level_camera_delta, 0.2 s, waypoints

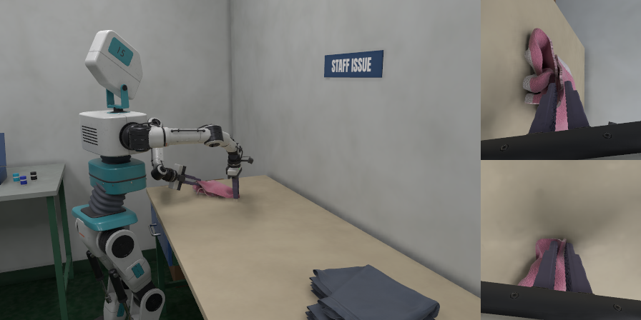R -31 627 2005, 3 99 12, -22 12 -97, 13. L -241 567 2070, 65 37 66, 26 -93 27, 14. Base. Camera 1441, 0 21 98, 100 2 0

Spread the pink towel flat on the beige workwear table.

R500502503500500500496 L499505499500500500496
